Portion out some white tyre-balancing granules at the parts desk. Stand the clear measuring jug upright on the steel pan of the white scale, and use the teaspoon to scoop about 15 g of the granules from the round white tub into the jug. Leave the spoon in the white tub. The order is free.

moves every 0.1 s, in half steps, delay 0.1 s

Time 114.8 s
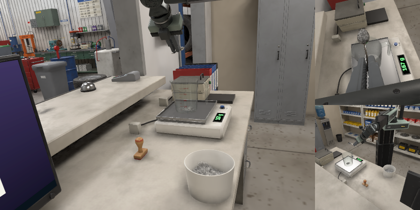C518 R517525489527572564592500461007e523476439

R508550546469504514500
R505550524468502516500
R505544512466500515500
R504540507466500515500
R502538509466500515500
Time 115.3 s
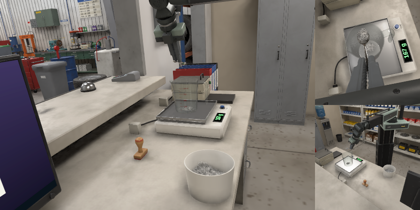C518 R519535496519588543591500459007e528476456

R505534512465500515500
R507528512465500515500
R508520515464500517500
R508514517464500517500
R509508519465500515500
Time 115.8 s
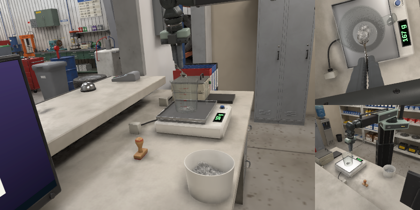C518 R520543499506599513591500459007e537477476

R508502521465500515500
R508494521464500517500
R508488521464500517500
R511482520464500517500
R509478519465500515500
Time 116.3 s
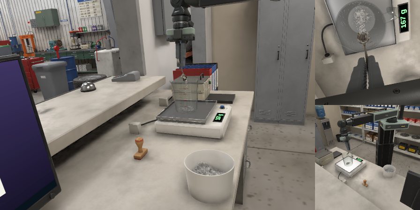C518 R523541505490597478591500459007e548476504

R509474519467500513500
R508472517469500512500
R506472514474500511500
R505476512481500509500
R502486507488500505500
